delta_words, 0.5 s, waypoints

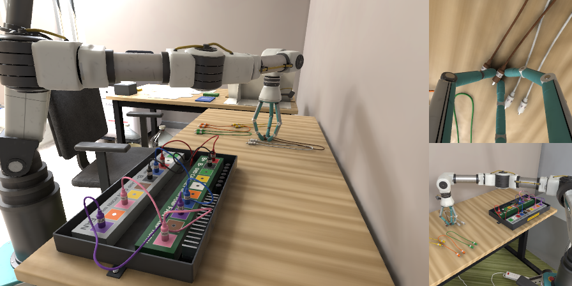R 212 334 943, 0 100 0, -40 0 -92, 17, tips 0 -15 200, 13 8 200, -12 8 200. Base. Camera 346, 1 36 93, 100 -2 0

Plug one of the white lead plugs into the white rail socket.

R right 0 close 17t500513495i487492494m512492495
